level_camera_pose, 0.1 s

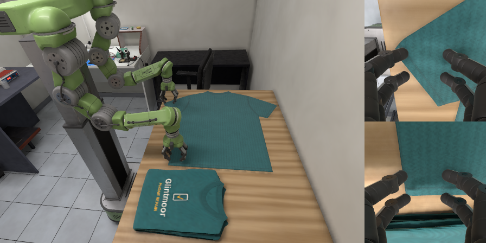R -87 770 656, 0 100 0, 99 0 -13, 44, tips 18 -30 146, 18 30 146, -18 30 146, -18 -30 146. L -140 770 1153, 0 100 0, 99 0 -13, 44, tips 18 30 147, 18 -30 146, -18 -30 146, -18 30 146. Base. Camera 809, -4 64 77, 100 7 0
R478693414500600500599500487044t500500500i500500500m500500500r500500500 L465693538500600500599500487044t500500500i500500500m500500500r500500500 B500500500

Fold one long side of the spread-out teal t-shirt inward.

R478694414t500500499 L465694538500600500599500487045
